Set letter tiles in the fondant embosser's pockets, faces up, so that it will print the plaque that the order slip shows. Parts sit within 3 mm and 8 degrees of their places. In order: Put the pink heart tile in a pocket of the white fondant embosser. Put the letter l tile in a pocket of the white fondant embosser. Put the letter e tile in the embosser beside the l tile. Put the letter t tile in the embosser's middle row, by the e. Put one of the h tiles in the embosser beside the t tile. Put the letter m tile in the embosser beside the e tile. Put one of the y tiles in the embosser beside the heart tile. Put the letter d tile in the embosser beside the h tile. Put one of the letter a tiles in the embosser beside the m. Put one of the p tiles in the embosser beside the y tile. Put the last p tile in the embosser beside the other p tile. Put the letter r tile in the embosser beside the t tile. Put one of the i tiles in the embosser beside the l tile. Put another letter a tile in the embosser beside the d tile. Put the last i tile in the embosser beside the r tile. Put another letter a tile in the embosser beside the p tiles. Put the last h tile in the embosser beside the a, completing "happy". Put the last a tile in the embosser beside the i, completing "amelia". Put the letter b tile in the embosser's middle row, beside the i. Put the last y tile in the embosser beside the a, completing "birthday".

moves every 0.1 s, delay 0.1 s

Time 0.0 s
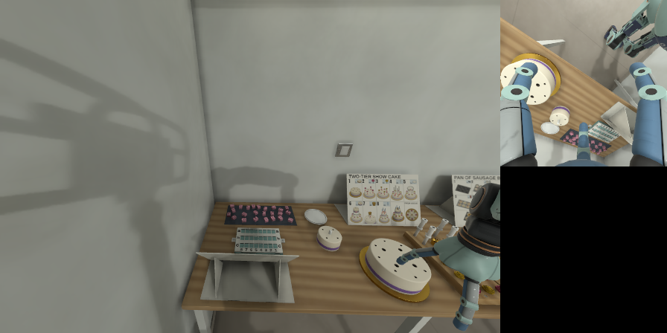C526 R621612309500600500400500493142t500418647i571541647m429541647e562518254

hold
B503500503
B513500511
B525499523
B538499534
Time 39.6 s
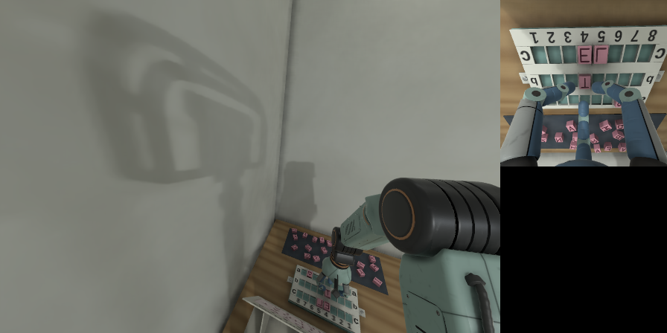C526 R577670341500600500446500584030t500477646i520512646m480511646e562538291

R541497518500514500500
R552499521500517500500
R558500523500519500500
R560501524500520500500
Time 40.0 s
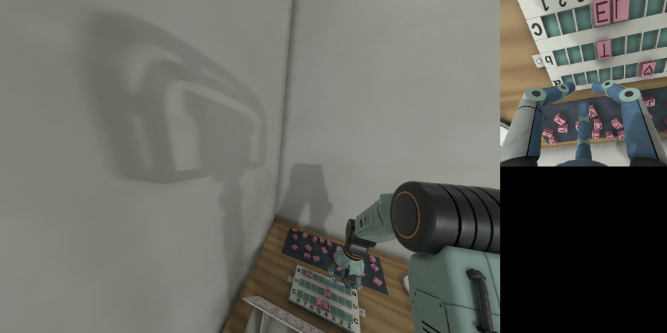C526 R594668348500600500464500593030t500477646i520512646m480511646e570542294

R560501525500520499500
R560502525500520499500
R559503524501520499500
R554508521501518499500
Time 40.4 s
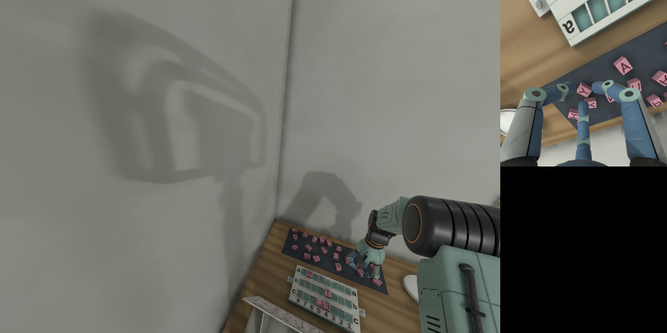C526 R620668358500600499493501600031t500477646i520512646m480511646e584554300

R546512518501515499500
R532511514501511499500
R520508509501507499500
R509505504
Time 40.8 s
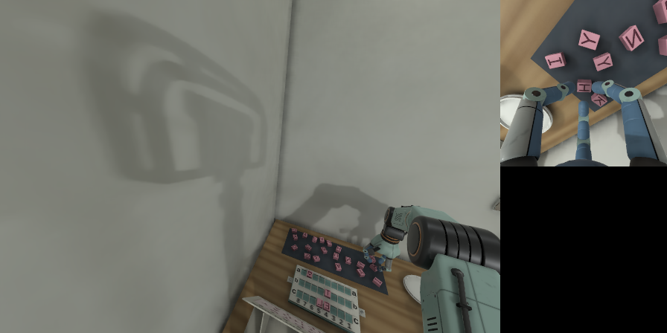C526 R640672366500600500516500599031t500477646i520512646m480512646e595570303

hold
R500500500500500500500
hold
hold
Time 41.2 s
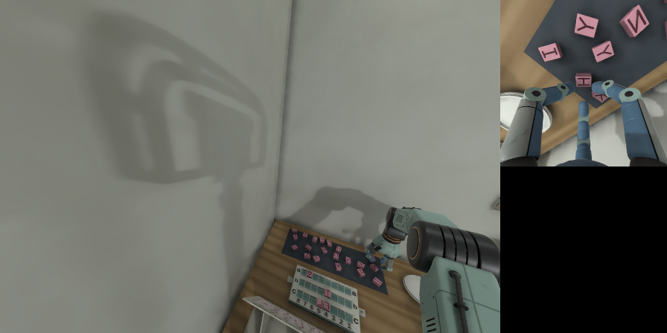C526 R642673367500600500519500598031t500477646i520512646m480512646e596573304

R499504500t500496500i503502500m496502500
R499508499
R500510499
R501510500
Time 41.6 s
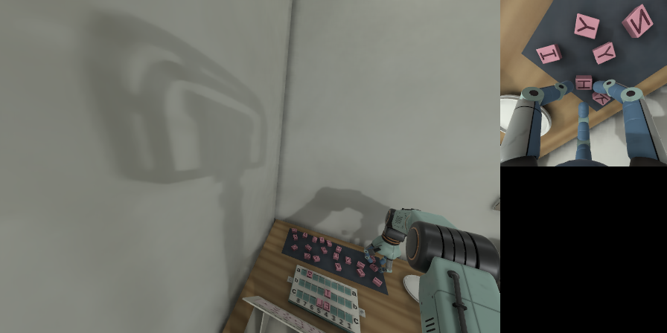C526 R642676366500600500519500598037t500473646i522513646m477513646e596573304

R500506500
hold
hold
hold
Rt500504500i497498500m503498500
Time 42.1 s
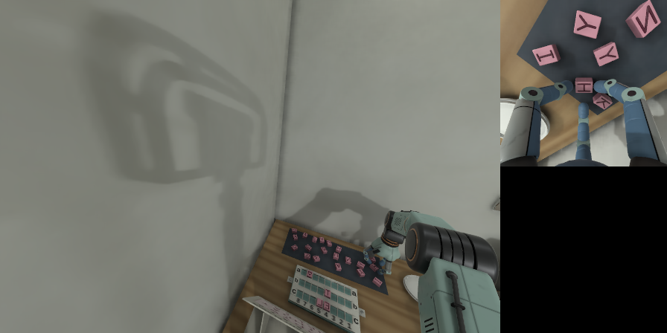C526 R642678366500600500519500598038t500473646i523513646m476514646e597575305

hold
Rt500504500i497498500
Rt500503500i497498500m503498500
Rt500502499i497498499m503499499
